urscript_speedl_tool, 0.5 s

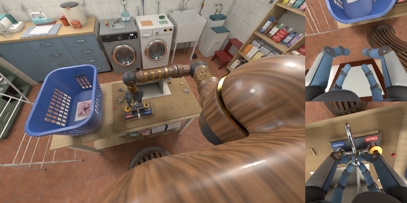R -128 705 409, 0 100 0, -74 0 67, 24, tips 0 -20 178, 20 0 178, 1 24 179, -24 0 178. L -586 351 16, 0 100 0, 67 0 74, 60, tips 0 40 178, 40 0 178, 0 -40 179, -40 0 178. Base. Head -28 58. Camera 1657, 0 85 52, 100 0 0

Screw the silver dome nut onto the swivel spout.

speedl(in_tool([0.001, 0.005, 0.000, 0.01, 0.00, 1.93]), a=5) # right
rq_move(244) # right
set_thumb([0.000, 0.000, 0.002]) # right
set_index([0.002, 0.000, 0.000]) # right
set_middle([0.000, 0.000, -0.002]) # right
set_ring([0.000, 0.000, 0.000]) # right
speedl(in_tool([0.000, 0.000, 0.000, 0.00, 0.00, 0.00]), a=5) # left
rq_move(177) # left
set_thumb([0.000, 0.000, 0.000]) # left
set_index([0.000, 0.000, 0.000]) # left
set_middle([0.000, 0.000, 0.000]) # left
set_ring([0.000, 0.000, 0.000]) # left
set_base([0.000, 0.000, 0.000])
set_head([0.00, 0.00])
